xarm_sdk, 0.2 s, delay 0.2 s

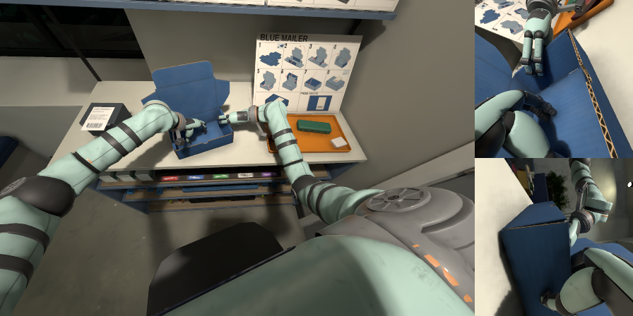R 577 -180 38, 62 34 -71, -3 91 41, 12, tips 12 33 104, 18 57 105, 3 59 105. L 556 -53 15, 1 -1 -100, -46 89 -1, 65, tips 12 -1 104, 18 -78 105, 3 -79 104. Base. Camera 138 -30 530, 45 -23 -86, -37 -93 6
right.set_servo_cartesian([577.4, -180.1, 37.8, 149.6, 35.0, 163.2])
right.set_gripper_position(130)
right.move_thumb(12.3, 33.3, 103.7)
right.move_index(18.0, 57.4, 104.6)
right.move_middle(3.1, 59.1, 105.1)
left.set_servo_cartesian([555.7, -53.3, 14.6, -179.4, 0.1, -152.8])
left.set_gripper_position(682)
left.move_thumb(11.9, -1.3, 104.1)
left.move_index(17.7, -78.4, 105.3)
left.move_middle(3.1, -78.8, 104.4)
base.move(0.0, 0.0, 0.0)

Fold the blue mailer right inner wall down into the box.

right.set_servo_cartesian([577.3, -179.2, 39.3, 149.2, 34.9, 163.0])
right.set_gripper_position(5)
right.move_thumb(15.2, 57.8, 91.6)
right.move_index(17.1, 48.7, 101.7)
right.move_middle(3.7, 50.9, 102.1)
left.set_servo_cartesian([554.8, -51.6, 6.4, -180.2, 0.2, -153.0])
left.move_thumb(12.3, -1.2, 104.2)
left.move_index(18.0, -77.6, 105.5)
left.move_middle(3.6, -78.8, 105.0)
